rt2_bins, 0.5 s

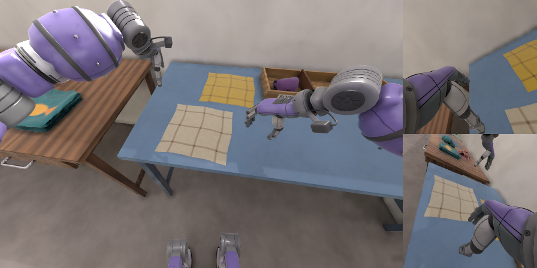R 450 -190 103, 0 0 -100, 70 72 0, 62, tips 15 8 125, 21 86 125, 4 86 126, -13 86 122. L 686 164 162, 10 1 -99, -99 -10 -10, 96, tips 15 12 123, 21 -104 125, 4 -106 125, -12 -107 122. Base. Head 0 54. Camera 179 1 451, 59 0 -81, 0 -100 0

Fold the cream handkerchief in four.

0 128 128 128 128 128 128 89 128 128 128 128 128 128 128 128 128 128 128 128 128 128 128 128 128 128 0 128 128 128 128 128 128 128 128 128 128 128 128 126 136 129 128 128
